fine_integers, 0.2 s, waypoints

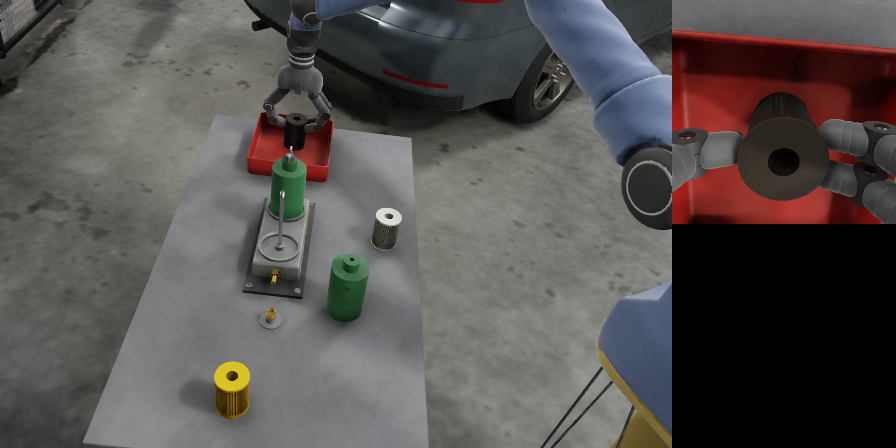R 393 -1034 62, 0 -1 -100, -90 43 0, 47, tips 0 -38 161, 15 32 160, -15 31 160. Base. Camera 926 240 928, -36 -67 -65, -91 39 10
39266,-103358,6215,16676,-26533,152,4694,0,-3758,16134,1517,3233,15954,-1517,3139,15988,0,0,0

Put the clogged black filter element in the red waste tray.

39275,-103375,6225,16745,-26604,129,5032,0,-4012,16453,1517,3434,16058,-1517,3342,15991,1,0,5
